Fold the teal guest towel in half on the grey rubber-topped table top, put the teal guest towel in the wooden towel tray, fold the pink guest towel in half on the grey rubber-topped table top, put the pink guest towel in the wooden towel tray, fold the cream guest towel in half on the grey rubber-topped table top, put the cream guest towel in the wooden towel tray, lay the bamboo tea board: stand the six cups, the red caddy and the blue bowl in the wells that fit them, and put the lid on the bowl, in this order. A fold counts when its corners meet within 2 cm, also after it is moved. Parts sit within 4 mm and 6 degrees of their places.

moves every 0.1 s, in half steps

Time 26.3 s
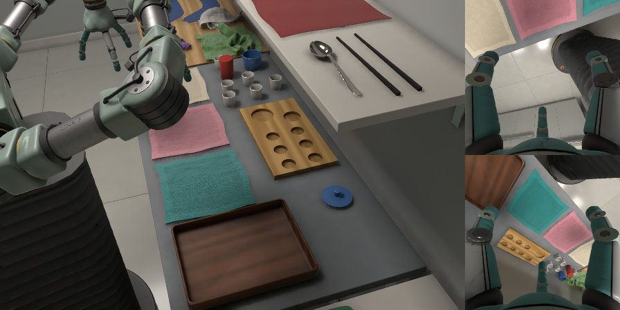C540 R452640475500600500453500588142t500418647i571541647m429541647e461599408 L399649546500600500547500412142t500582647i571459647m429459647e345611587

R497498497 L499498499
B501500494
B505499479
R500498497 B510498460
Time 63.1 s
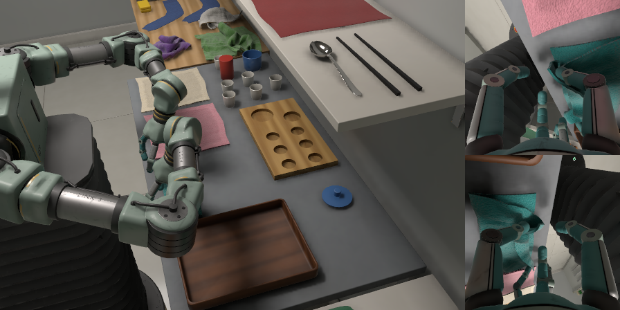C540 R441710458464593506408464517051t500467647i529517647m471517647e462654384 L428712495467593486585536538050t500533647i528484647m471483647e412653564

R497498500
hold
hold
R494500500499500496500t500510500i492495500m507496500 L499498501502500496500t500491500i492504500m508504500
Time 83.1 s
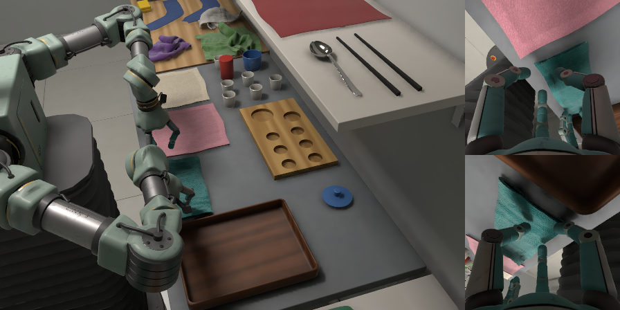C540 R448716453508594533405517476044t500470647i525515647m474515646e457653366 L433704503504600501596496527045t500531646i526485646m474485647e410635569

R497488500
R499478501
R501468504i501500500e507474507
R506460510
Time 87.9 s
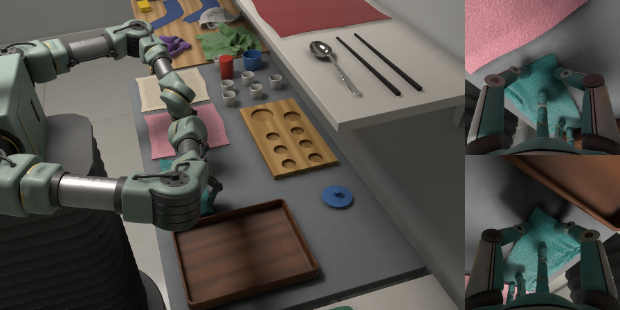C540 R464718458500600500404500473045t500470647i526515647m474515646e465643390 L453718501500600500596500527045t500531646i526484646m474485647e418643559

R497506500
R497506500 L497504500
R497508500 Li499501500
L497504500t500498500i497502499m503502499
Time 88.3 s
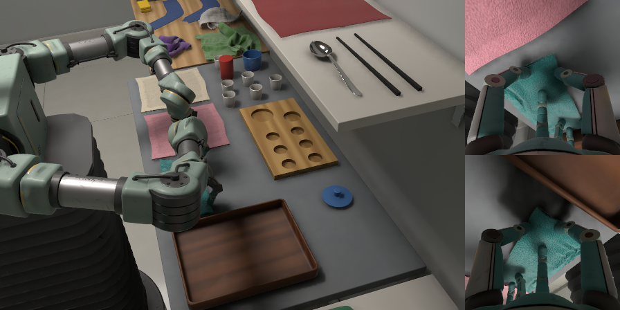C540 R464719459500600500404500473045t500470647i526515646m474515646e465644390 L453718500500600500596500527045t500531646i526485646m474485647e418644559

Lt500495499i492504498m508505498
Lt500493498i490506496m510506496
L500502500i492505497m508505497
Rm501500501 L500502500t500497500i496502499m504502499
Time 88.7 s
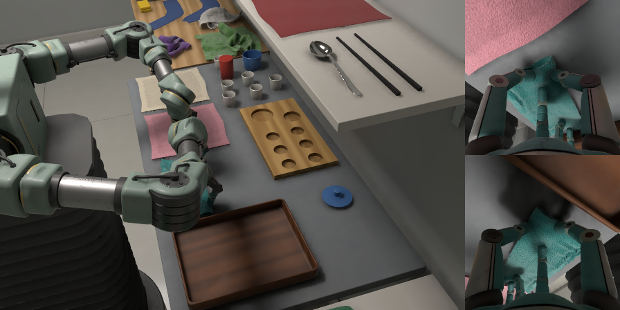C540 R464719459500600500404500473045t500470647i526515646m474515646e465644390 L453719501500600500596500527028t500524645i518490644m482490644e418644559

Lt500500501i500500501m500500501
R499502499 Lt500501501i502499502m498499502
hold
Ri500500501
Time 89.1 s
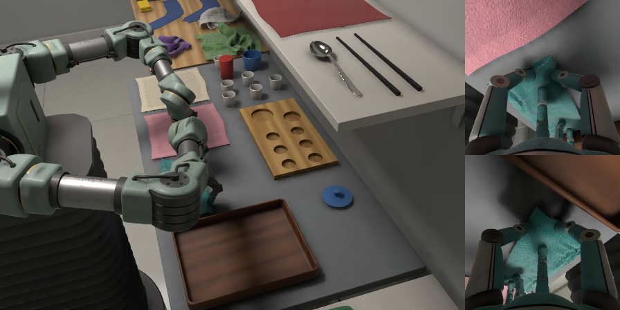C540 R464719459500600500404500473044t500470647i526515646m474515647e465644390 L453719501500600500596500527028t500525645i518489645m482489645e418644559

hold
Lt500501501i503499502
Rt500504500i496498500m504498500 Lt500499501i501500501m500500501
R497504500t500505500i495497500m505497500 L497502497t500493498i492505497m508505497
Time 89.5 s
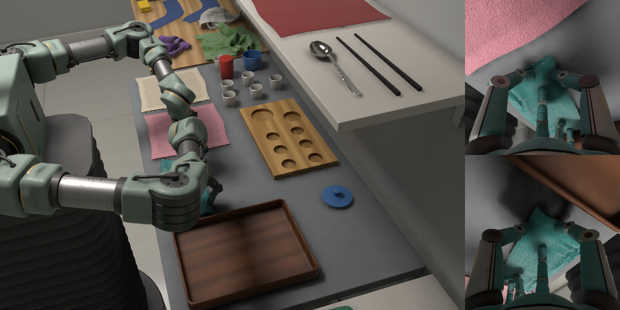C540 R464718459500600500404500473043t500471647i526515647m474515647e465644390 L453719500500600500596500527028t500524646i518489645m483489645e418644559

Rt500505500 Lt500484493i483510491m517510491
R496504501t500505500i495497499m502499499 L496504496t500479490i477514486m523514486
R496504501t500505500i499500499 L496502496
R493504501t500505500 Lt500488495i485508491m517509490
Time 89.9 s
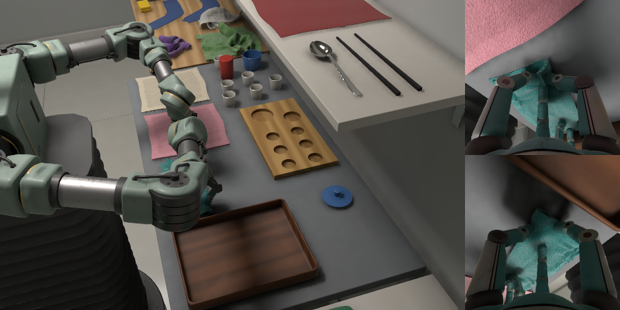C540 R464718459500600500404500473038t500477647i526514647m475514647e465644390 L453719500500600500596500527008t500514642i510496641m490495641e418644559

R493502501t500505500m501500500 L495502497i484508491
R491502502t500505500 L495502497t500488495m517509490
Rt500505500i499501500 L493502495t500487494i483508490m518509489
R491504502t500505500m500501500 L493502495
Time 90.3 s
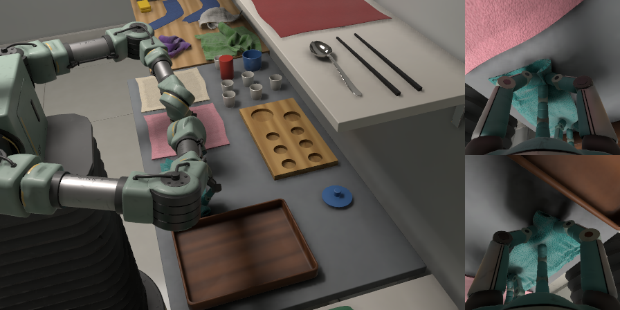C540 R463718459500600500404500473034t500482647i527513646m476513646e465644391 L453720500501600500596499527007t500514643i510496642m490496642e418645558

R491504502t500506500 L493504495t500486493i482509489m518509488
R490504501t500506499i499502500 L492504494
R490504501t500506499
R490504501t500506499 L491502492
